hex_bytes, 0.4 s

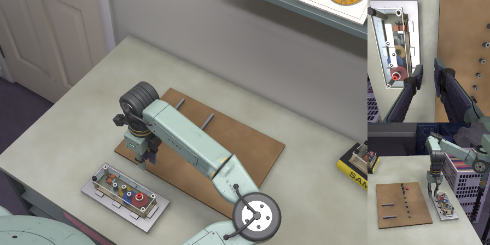R -97 1040 664, -1 100 0, 55 1 84, 20. Base. Camera 1148, 0 80 61, 100 -1 0

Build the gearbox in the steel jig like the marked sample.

4A3B7C858800800800D4C800800800
